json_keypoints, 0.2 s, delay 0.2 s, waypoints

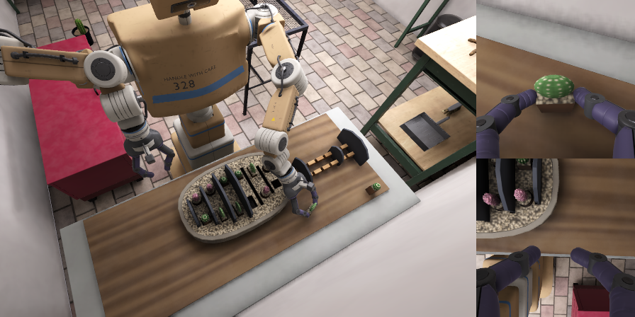R 367 -250 222, 24 0 -97, 0 -100 0, 31, tips 0 -24 146, 0 24 147. L 639 151 53, 68 30 -66, 40 -92 0, 36, tips 0 26 146, 0 -26 147. Base. Camera 729 -197 872, -40 23 -89, 46 89 3
{"right": {"points": [337.7, -249.6, 338.5, 367.1, -224.1, 222.2, 367.2, -274.9, 222.2], "thumb": [0.0, -23.9, 146.3], "index": [0.0, 23.6, 147.0]}, "left": {"points": [556.7, 114.4, 132.2, 650.1, 125.0, 52.5, 627.6, 176.2, 52.6], "thumb": [0.0, 26.2, 146.0], "index": [0.0, -26.3, 146.6]}, "base": [0.0, 0.0, 0.000]}

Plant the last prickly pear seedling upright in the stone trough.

{"right": {"points": [337.6, -248.5, 338.4, 367.5, -223.8, 222.1, 367.4, -274.2, 222.3], "thumb": [0.0, -23.4, 146.3], "index": [0.0, 23.6, 146.9]}, "left": {"points": [551.7, 104.7, 167.8, 641.2, 122.5, 87.5, 625.4, 158.5, 87.4], "thumb": [0.0, 22.0, 145.3], "index": [0.0, -19.7, 145.8]}, "base": [0.6, 0.8, 0.001]}
